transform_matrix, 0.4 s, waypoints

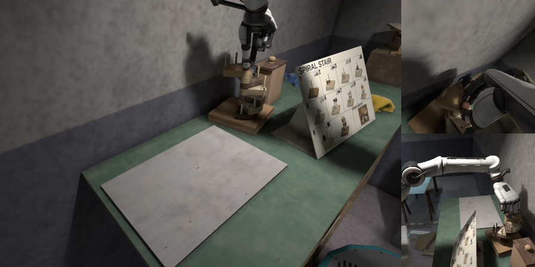R 766 -190 1084, 1 0 -100, 11 -99 0, 19, tips 19 45 176, 34 86 178, 8 86 178, -15 61 79, -31 59 72. Base. Camera 525 635 1349, 38 -73 -56, -89 -46 -1
matrix: 0.994 0.113 0.011 0.766 0.113 -0.994 -0.002 -0.190 0.010 0.003 -1.000 1.084; gripper: 0.019; thumb: 0.019 0.045 0.176; index: 0.034 0.086 0.178; middle: 0.008 0.086 0.178; ring: -0.015 0.061 0.079; little: -0.031 0.059 0.072
base: 0.000 0.000 0.000

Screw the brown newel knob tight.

matrix: 0.993 -0.117 -0.005 0.767 -0.117 -0.993 -0.001 -0.189 -0.005 0.002 -1.000 1.083; gripper: 0.024; thumb: 0.021 0.044 0.176; index: 0.034 0.089 0.178; middle: 0.008 0.089 0.177
